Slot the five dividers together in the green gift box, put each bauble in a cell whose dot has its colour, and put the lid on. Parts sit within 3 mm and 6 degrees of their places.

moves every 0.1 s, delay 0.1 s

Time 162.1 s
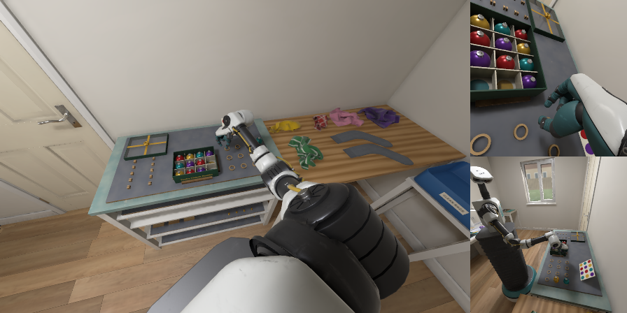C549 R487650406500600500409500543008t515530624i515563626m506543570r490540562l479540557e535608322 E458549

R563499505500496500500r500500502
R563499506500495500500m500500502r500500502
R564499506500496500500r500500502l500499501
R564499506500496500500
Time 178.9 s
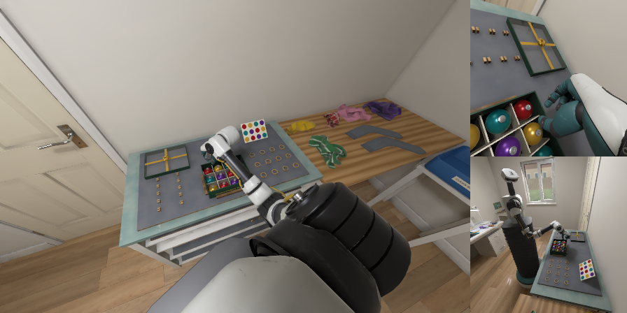C549 R470649377500600500416500555008t515530624i515564626m506544574r490540566l478539560e535623301 E458549

B533522488
B527518490
B519513493
B511507496
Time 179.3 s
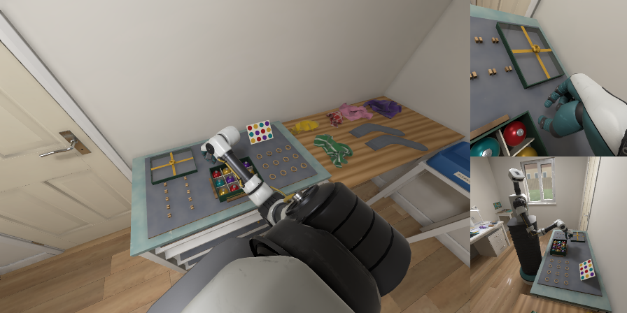C549 R470649377500600500416500555008t515530624i515564626m506544574r490540566l478539560e535623301 E458549

hold
hold
hold
hold
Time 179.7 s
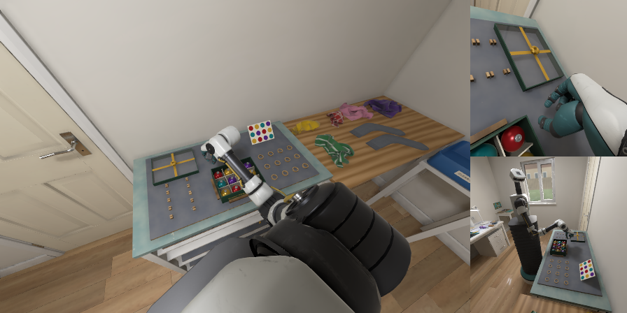C549 R470649377500600500416500555008t515530624i515564626m506544574r490540566l478539560e533623302 E458549

hold
hold
hold
hold
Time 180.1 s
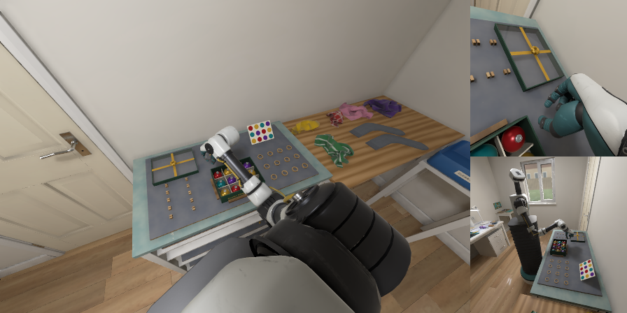C549 R469649377500600500416500555008t515530624i515564626m506544574r490540566l478539560e532623301 E458549

hold
hold
hold
Ri500501500
Rt499494502i500508502m499500507
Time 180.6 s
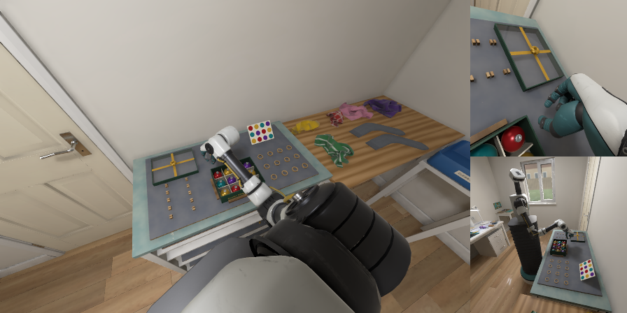C549 R469649377500600500416500555008t515530624i515564626m506544574r490540566l478539560e532623302 E458549

Rt499480502i501522502m499507526
Rt500466500i504532500m498533545
Rt500465497i506532497m501556542
Rt501475496m503550523
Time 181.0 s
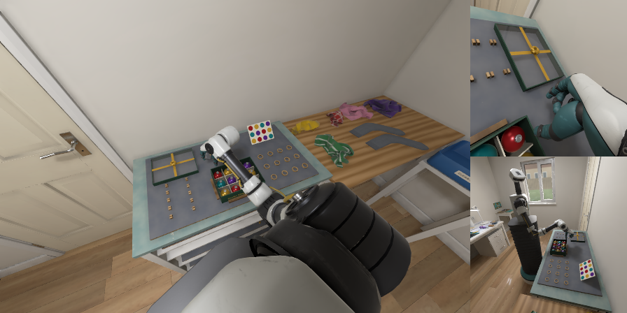C549 R469649377500600500416500555055t515506626i518590628m506560612r490540566l478539560e532623302 E458549

Ri504510497m501533505
Rt500496499i503503499m500514500
hold
hold
